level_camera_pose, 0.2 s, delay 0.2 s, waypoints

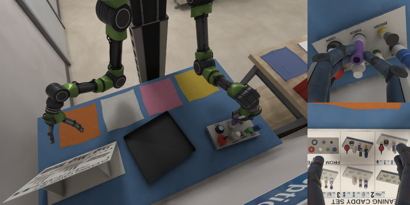R -476 751 214, 21 83 -51, 89 5 44, 126, tips 0 -75 146, 12 74 147, -12 74 147. L 455 791 307, -1 100 -2, 99 1 -16, 14, tips 0 16 145, 12 -12 146, -12 -19 147. Base. Camera 1738, -2 88 47, 100 3 0
R381688304521583449589505544126t500500500i500500500m500500500 L614698327499600498599501484014t500500500i500500500m500500500 B500500500

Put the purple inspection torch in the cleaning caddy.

R381688304521583449590504544126 L614702327499600499599501484000t500489496i500501500m500515495
